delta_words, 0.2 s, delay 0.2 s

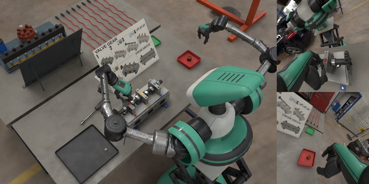R 363 1155 1271, 0 100 0, -43 0 90, 23, tips 15 21 125, 15 73 125, 6 44 74, -10 40 66, -21 39 59. L -98 1248 897, 0 100 0, -97 0 25, 2, tips 18 -34 107, 20 -58 109, 6 -45 63, -10 -43 56, -22 -42 51. Base. Camera 1404, -1 80 61, 100 2 0

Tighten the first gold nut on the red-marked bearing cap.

R left 1 up 1 near 1 close 1t500500500i500500500m500500500r500500499l501500500 L left 3 near 1 ccw 46 open 6t500503500i499494499m500501506r500501504l501502506 B500500500
